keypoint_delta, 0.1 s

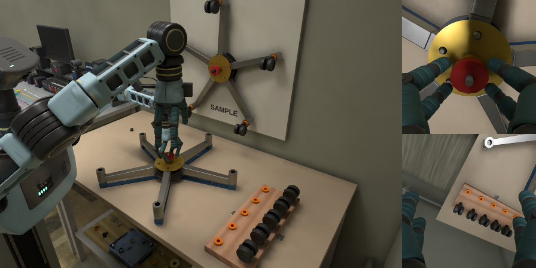R -75 317 627, 0 100 0, 15 0 99, 112, tips 19 -66 131, 19 66 131, -19 66 131, -19 -66 131. L -140 611 986, 0 100 0, 69 0 72, 41, tips 18 29 131, 19 -29 131, -19 -29 131, -19 29 131. Base. Camera 715, -1 46 89, 100 1 0

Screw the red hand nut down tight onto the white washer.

R500500500 L500500500476500503522500494t500495500i500504500m500504500r500496500 B500500500
